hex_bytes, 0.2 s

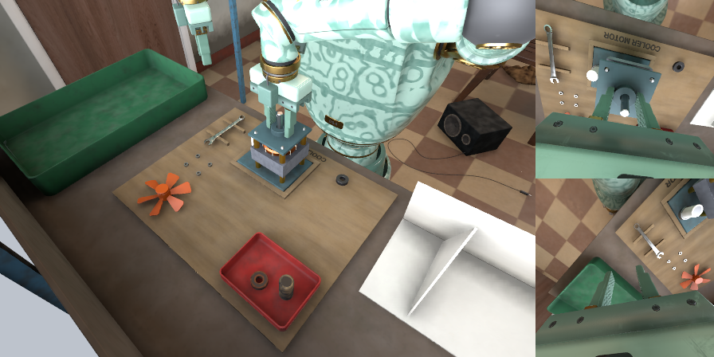R -162 365 699, 0 100 0, 32 0 -95, 39. L 12 419 496, 0 100 0, 76 0 -65, 37. Base. Camera 1375, -2 76 65, 100 3 0

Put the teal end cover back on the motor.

800800800800800800A4B7FA80383D800800800C09800800800
